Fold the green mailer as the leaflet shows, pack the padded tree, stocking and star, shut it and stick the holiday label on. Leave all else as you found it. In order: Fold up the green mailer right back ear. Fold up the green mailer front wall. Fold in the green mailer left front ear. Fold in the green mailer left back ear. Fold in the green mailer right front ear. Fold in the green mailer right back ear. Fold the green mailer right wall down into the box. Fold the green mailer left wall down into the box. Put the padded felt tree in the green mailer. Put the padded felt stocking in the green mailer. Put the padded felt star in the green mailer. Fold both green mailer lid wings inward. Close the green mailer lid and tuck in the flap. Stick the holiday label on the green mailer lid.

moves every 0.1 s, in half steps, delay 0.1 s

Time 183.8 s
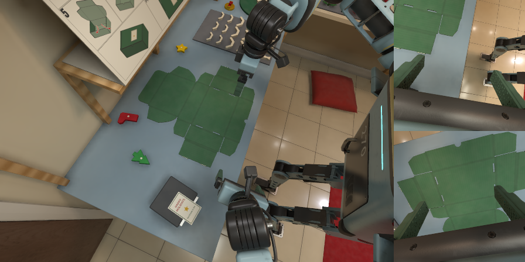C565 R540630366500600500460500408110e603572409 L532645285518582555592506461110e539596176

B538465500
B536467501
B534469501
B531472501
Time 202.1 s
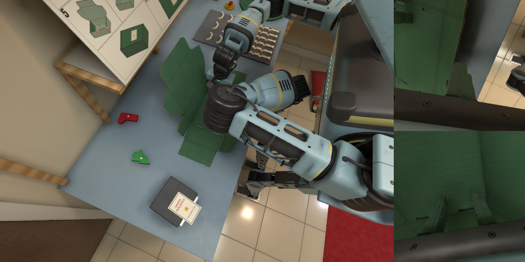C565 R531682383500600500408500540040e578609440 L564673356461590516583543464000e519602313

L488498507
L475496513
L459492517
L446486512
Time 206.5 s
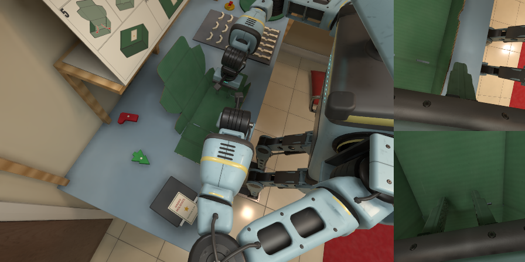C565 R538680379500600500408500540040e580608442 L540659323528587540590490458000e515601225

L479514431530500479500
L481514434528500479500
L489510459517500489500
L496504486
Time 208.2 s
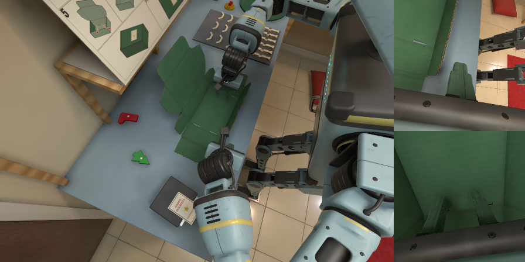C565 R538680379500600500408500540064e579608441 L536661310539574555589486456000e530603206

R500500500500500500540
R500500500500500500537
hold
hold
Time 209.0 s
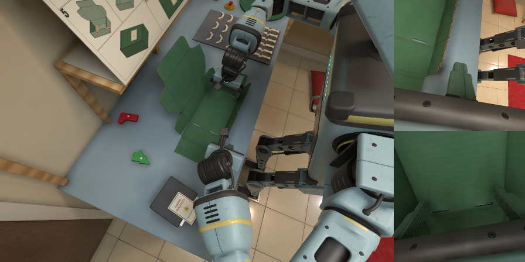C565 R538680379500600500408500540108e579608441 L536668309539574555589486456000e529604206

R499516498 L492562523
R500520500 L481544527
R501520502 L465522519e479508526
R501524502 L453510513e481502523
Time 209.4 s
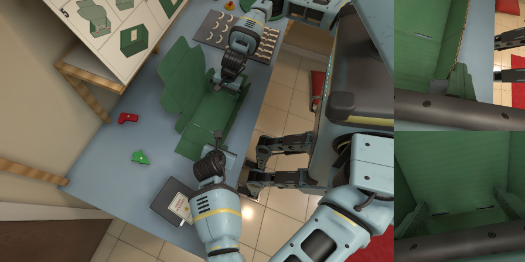C565 R538682379500600500408501540108e579609441 L532675313539574555589486456000e525608212

R501528502 L449514524e477508529
R501530502 L453506537e472510538
L462494549e470506543
L478490555
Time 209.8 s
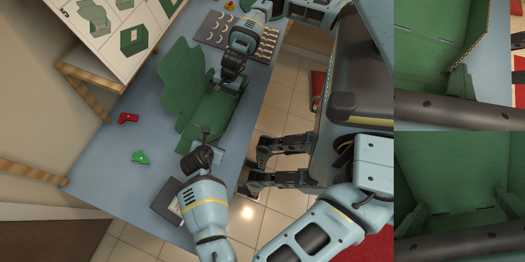C565 R538682379500600500408501540108e579609441 L523676320539574555589486456000e519610220

L491490560
L499494550
L500496526502500499500
hold
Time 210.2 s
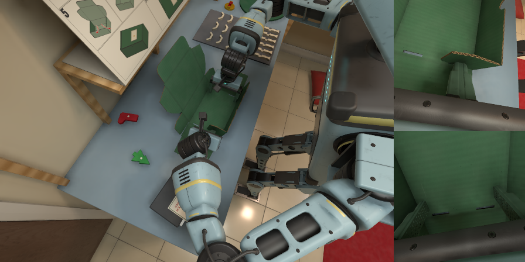C565 R538682379500600500408501540108e579609441 L522675330539574555589486456000e515611228

hold
hold
hold
hold
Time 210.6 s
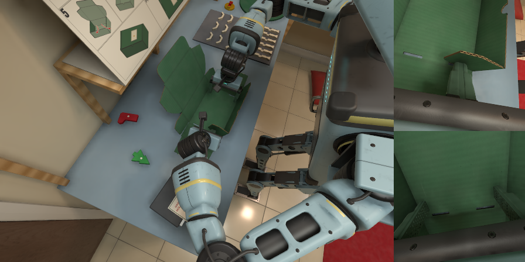C565 R538682379501600500408501540108e579609441 L522675330539573556589486456000e515612227

L494500502
hold
hold
hold
R501532502 L505504517
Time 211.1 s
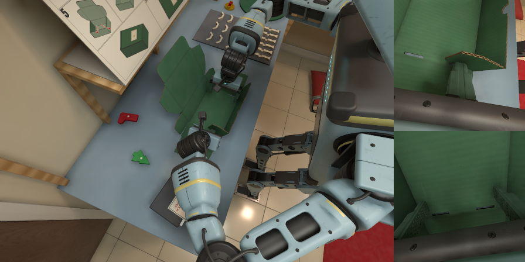C565 R538682379501600500408501540108e579609441 L522675330539573556589486456000e515612227

R501534502 L514508533
L524512537
L532514534
L539516525
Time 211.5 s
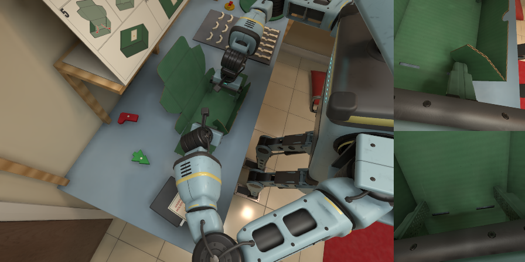C565 R538682379501600500408501540108e579609441 L526676336539573555589486456000e513614233

L537514517e494500516
L523510508
L499504498499500503500
L460500471501498513500
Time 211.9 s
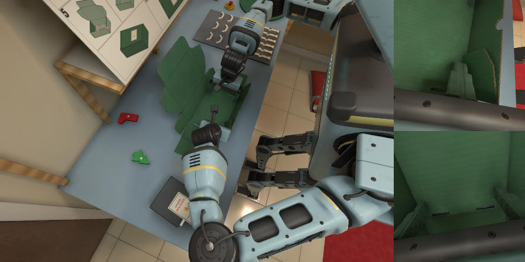C565 R538682379500600500408501540108e579609441 L533678338539574555589487456000e512614235

L421494446501498523500
L402486442501500528500
L396478453501500528500
L394464475501498528500
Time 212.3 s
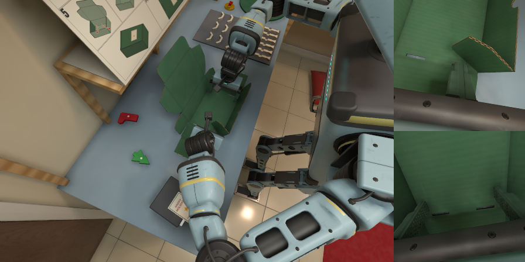C565 R538682379501600500408501540108e579609441 L514675327523579557590505457000e516608225

L395452492501498528500
L396448511500500530500e488468512
L395456524499500529500e479472528
L396474542499498522500e473488548
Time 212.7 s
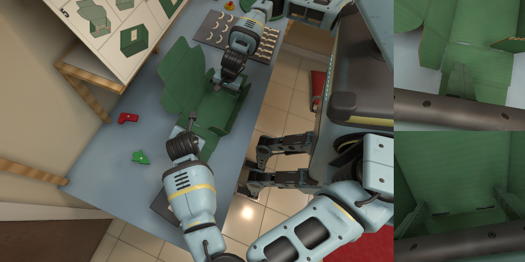C565 R538682379501600500408501540108e579609441 L492664328505582557587524457000e514603227

L405494548500498515500e473500559
L441502536499500509500
L478502514
hold
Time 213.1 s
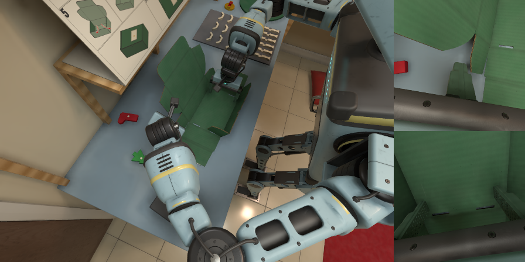C565 R538682379500600500408501540108e579609441 L479663335499583556585530457000e510602235

hold
hold
hold
L496504502
L496506502
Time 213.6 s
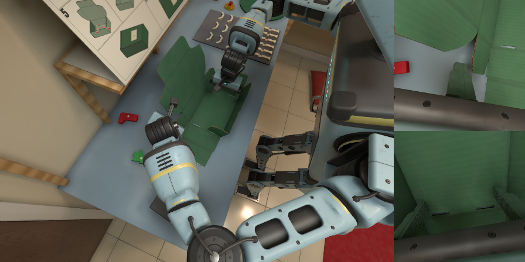C565 R538682379501600500408501540108e579609441 L479663335499582557585530457000e510603235

hold
hold
hold
R501536502 L484518513
R501538502 L471536523502500499500
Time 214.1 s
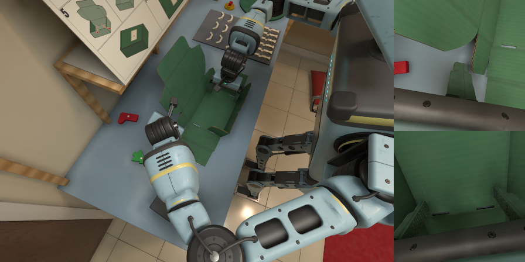C565 R538682379501600500408501540108e579609441 L478665336499582557585531458000e510603237

L465544530
L468544527
L491546519
L518548506
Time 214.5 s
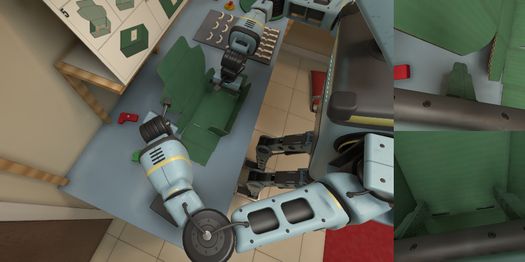C565 R538682379501600500408501540108e579609441 L473673341499582557585530458000e508609244

L540530487
L557512472
L564500467
L565500468e515484453
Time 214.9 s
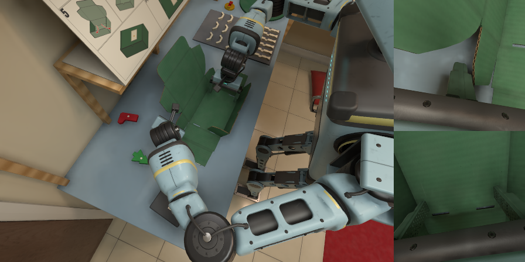C565 R538682379501600500408501540108e579609441 L483678337499582557585531458000e511609236

L561494479502500499500
L553486493506502498500
L551482509507504497500
L549486525507504497500
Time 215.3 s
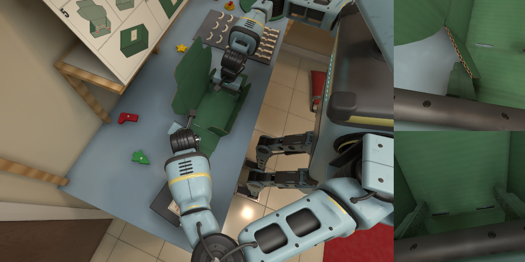C565 R538682379501600500408501540108e579609441 L498675334500580560585532458000e513607229

L543492540509502496500
L537500552509502496500
L524510557509504496500
L510518559509504496500e486518545
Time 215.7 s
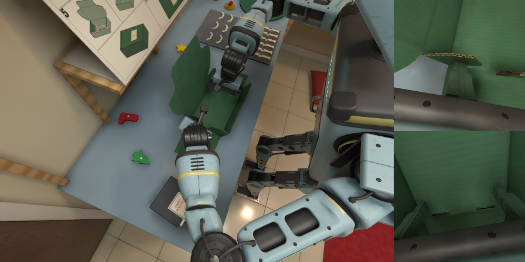C565 R538682379501600500408501540108e579609441 L506674342502576565585533458000e512611235

L498524553510504494500
L490522543509504496500
L489514524506502498500
L493506505
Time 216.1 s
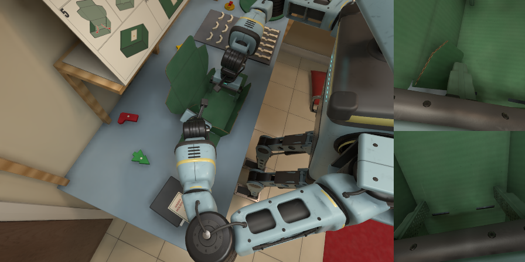C565 R538682379501600500408501540108e579609441 L506678352507572570585533458000e510614242

L497500471493500499500
L499496440484498498500
L497492432475496497500
L500490439469496498500
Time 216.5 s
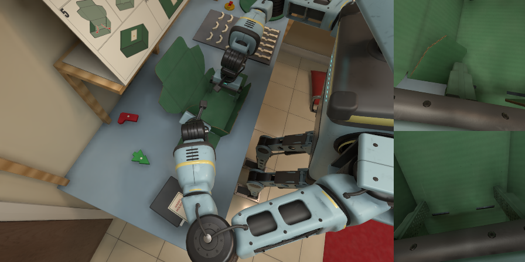C565 R538682379501600500408501540108e579609441 L506677342507578562586528456000e511611236

L505486446467496499500
L509482449467496499500e494458496
L512476456466496497500
L516466465464496498500
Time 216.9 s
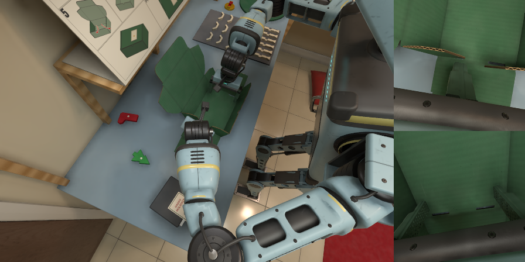C565 R538682379501600500408501540108e579609441 L508673332506589545587518454000e510602234

L515456483465496499500
L512448502468496501500
L508446514467496499500
L507452517468496501500
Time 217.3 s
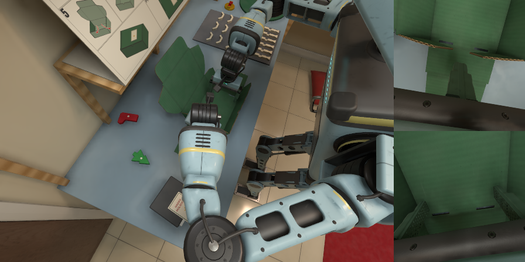C565 R538682379501600500408501540108e579609441 L511663329505598522589506454000e507593244

L504470514478496500500
hold
hold
hold
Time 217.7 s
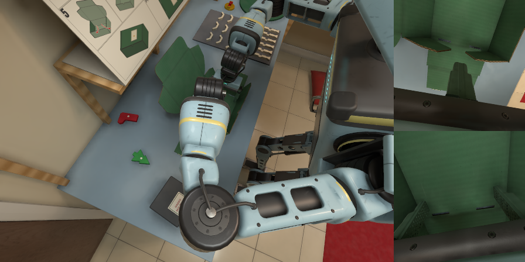C565 R538682379501600500408501540108e579609441 L513657331504599509590500456000e505590251

hold
hold
hold
L494502502
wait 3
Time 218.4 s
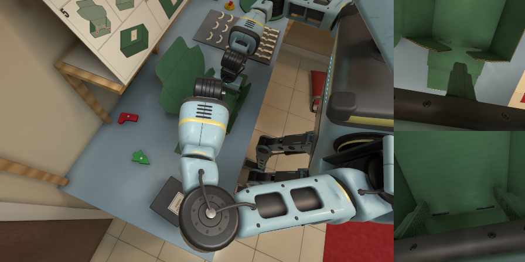C565 R538682379501600500408501540108e579609441 L512657331504599509590500456000e505590251

R501494502497502503460 L496502502500500500540
R501450502491502504460 L499504507500500500540
R503414501480502509460 L514502533494500502540
R512406502470504511460 L530510557487500505540e491490593
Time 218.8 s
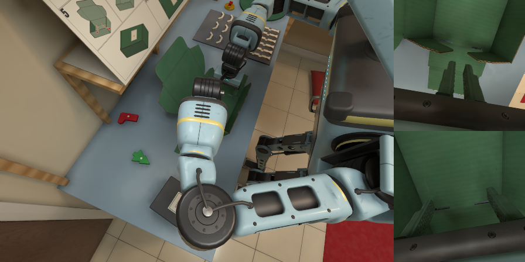C565 R539670379497599489409502541065e583605445 L514658336503600507590500456036e505590254

R530420505465506510460 L528540551485500506540
R547436508463506511460e592486559 L513572527490500506540
R566464507463504511460e614498560 L503590507494500502540
R581488507463504509470 L500588500500500500536
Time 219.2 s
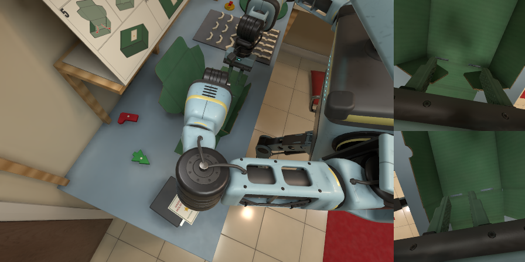C565 R548658380489594467410505544015e603602458 L516671342500600500590500456086e504595269

R591506510463504509500 L502568499
R592514511464504508500 L502546499
R590518512464504507500 L500530500
R583520511466504506500 L499524498
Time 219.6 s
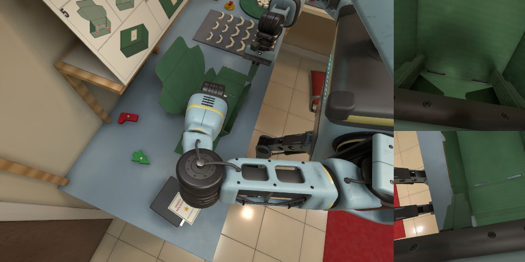C565 R567660383481580443411511545000e634605465 L516681342500600500590500456107e504601270

R551514507478504505500 L502522499
L502526499
L502528499
R496502502
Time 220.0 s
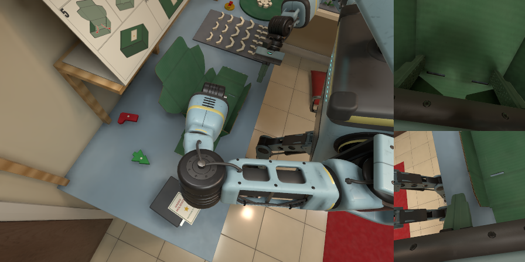C565 R574662383478574436412513546000e645604464 L516682342499600501590501456107e504601270

hold
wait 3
R496502502
R495502504
hold
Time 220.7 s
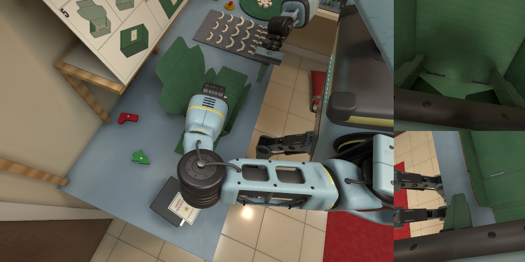C565 R574662383478574436412513545000e645604464 L516682342499600500590501456107e504601270

hold
hold
R502534499 L502530499
R505566496 L502532499
R489570489 L500534500
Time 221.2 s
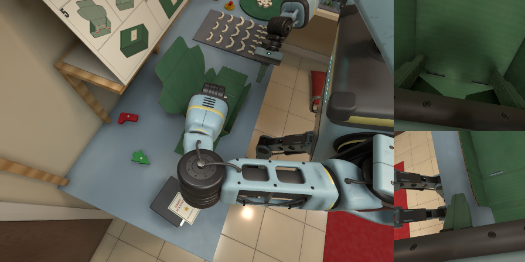C565 R575667383478574436412514546000e644607464 L516682342499600500590501456107e504601270

R468554492e454526498
R460532508
R460514528500500500500
R454512535
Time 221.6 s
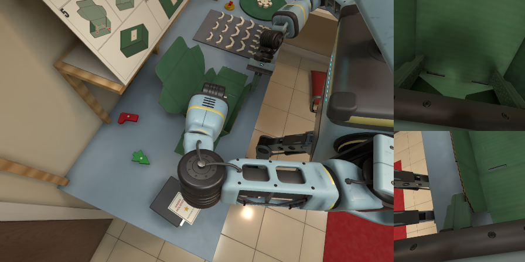C565 R568676384478574436412513546000e637610464 L516682342499600500590501456107e504601270

R445506525
R439498510
R439492493
R442490476
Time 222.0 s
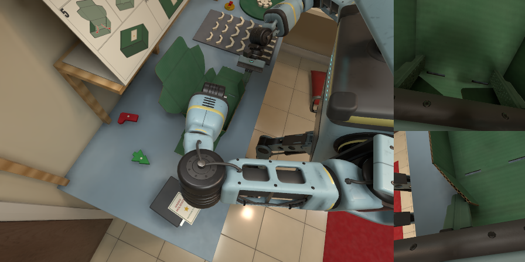C565 R557676386479574436412514545000e628613463 L516682342499600500590501456107e504601270

R449492467
R469496478
R488500492
hold
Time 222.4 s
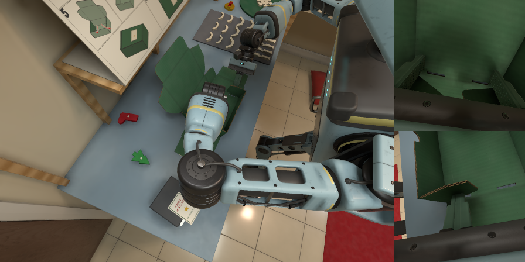C565 R550675381478574436412513545000e621615461 L516682342499600500590501456107e504601270

hold
hold
R490504487
R483506470e468504492
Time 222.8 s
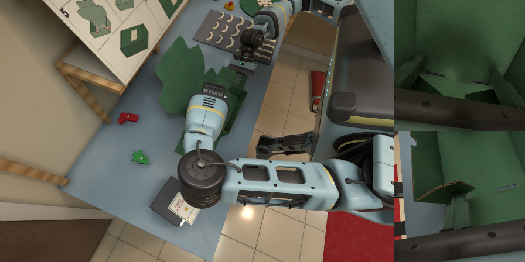C565 R550675381478574436412513546000e620615461 L516682342499600500590501456107e504601270

R483512459
R490516454
R500518454
R507516460
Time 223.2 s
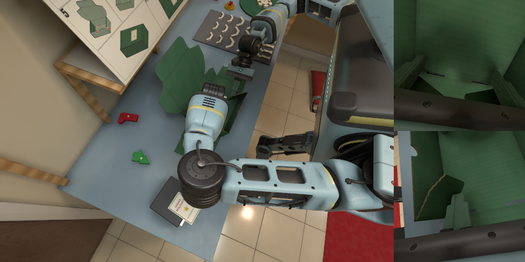C565 R548677372478574436412514545000e613618458 L516682342499600500590501456107e504601270

R506510478
R501506502
R499502548509500507500
R496498595519502514500
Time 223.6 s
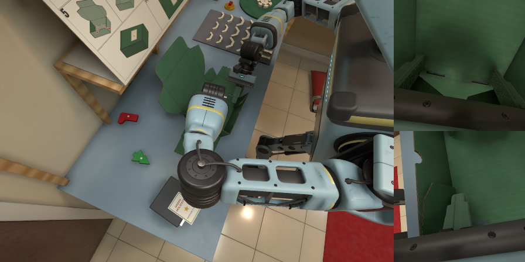C565 R550679369478574437412513545000e614618459 L516682342499600500590501456107e504601270

R488486616522502517500e559454527
R476476614522500517500
R456462601524500516500
R442452589524502516500
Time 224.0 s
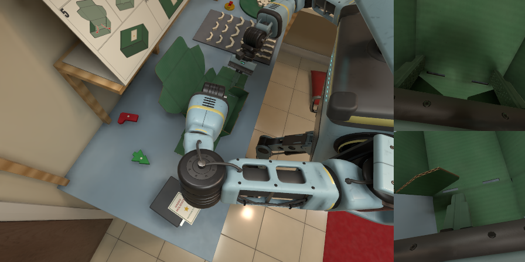C565 R547675393467580450412493547000e624609463 L516682342499600500590501456107e504601270

R427450579524502516500
R417456570523502514500
R404476560520502511500e449490491
R403492547515500509500e441494488
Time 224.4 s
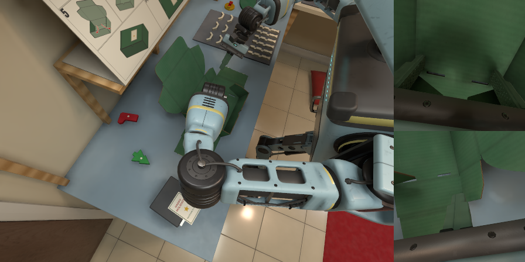C565 R528664410457584466414474545000e619605463 L516682342499600500590501456107e504601270

R435502527
hold
hold
hold
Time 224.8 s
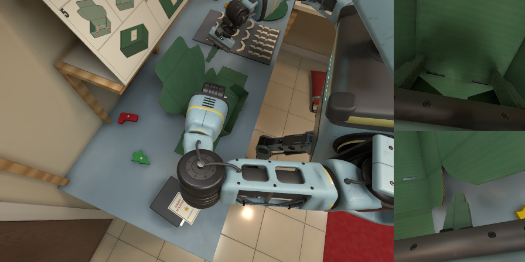C565 R520664413455584469415471543000e613605461 L516682342499600500590501456107e504601270

hold
hold
R497504503
R497506503
hold
